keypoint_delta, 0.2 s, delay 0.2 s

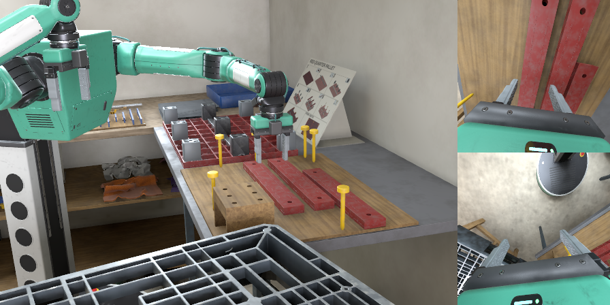R -372 240 1238, 0 100 0, 29 0 96, 110. L 103 476 1481, -1 100 0, 97 1 24, 68. Base. Camera 576, -1 29 96, 100 4 0

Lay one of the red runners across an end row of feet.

R500500501500499501500499501 L500519498501500500501500500 B500500500
